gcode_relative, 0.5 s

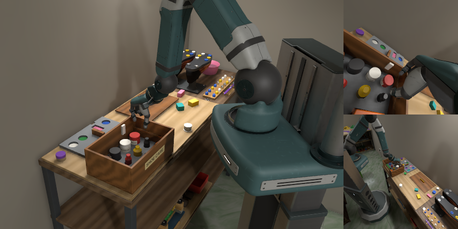R 315 -367 137, 0 -4 -100, 57 -82 4, 29, tips 15 16 124, 15 77 126, 7 43 71. Base. Camera 419 673 774, -18 -85 -50, -98 19 4

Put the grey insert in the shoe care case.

G91 G1 X108.7 Y-61.3 Z11.0 A-2.0 B3.3 C11.1 S29.4
M100 (middle) 0.0 -0.5 1.4
